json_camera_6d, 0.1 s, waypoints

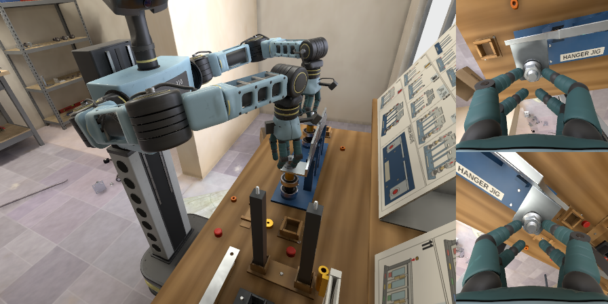R 156 20 664, 9 83 55, 15 53 -83, 29, tips 19 -23 131, 19 23 131, -19 19 130, -19 -19 130. L 295 -147 891, 9 83 55, -61 49 -63, 27, tips 18 22 131, 19 -21 131, -19 -13 128, -19 13 128. Base. Camera 543, -10 -83 -55
{"right": {"position": [0.156, 0.020, 0.664], "rotation": [0.985, -0.159, 0.073, 0.148, 0.534, -0.832], "gripper": 0.029, "thumb": [0.019, -0.023, 0.131], "index": [0.019, 0.023, 0.131], "middle": [-0.019, 0.019, 0.130], "ring": [-0.019, -0.019, 0.130]}, "left": {"position": [0.295, -0.147, 0.891], "rotation": [0.787, 0.277, -0.551, -0.609, 0.485, -0.627], "gripper": 0.027, "thumb": [0.018, 0.022, 0.131], "index": [0.019, -0.021, 0.131], "middle": [-0.019, -0.013, 0.128], "ring": [-0.019, 0.013, 0.128]}, "base": [0.000, 0.000, 0.000]}

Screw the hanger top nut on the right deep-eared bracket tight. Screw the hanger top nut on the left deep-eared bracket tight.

{"right": {"position": [0.163, 0.027, 0.653], "rotation": [0.554, -0.499, 0.666, 0.827, 0.242, -0.507], "gripper": 0.029, "thumb": [0.019, -0.023, 0.131], "index": [0.019, 0.023, 0.131], "middle": [-0.019, 0.022, 0.131], "ring": [-0.019, -0.022, 0.131]}, "left": {"position": [0.290, -0.139, 0.879], "rotation": [0.981, -0.171, 0.093, 0.171, 0.531, -0.830], "gripper": 0.029, "thumb": [0.018, 0.022, 0.131], "index": [0.019, -0.023, 0.131], "middle": [-0.019, -0.022, 0.131], "ring": [-0.019, 0.022, 0.131]}, "base": [0.000, 0.001, 0.000]}
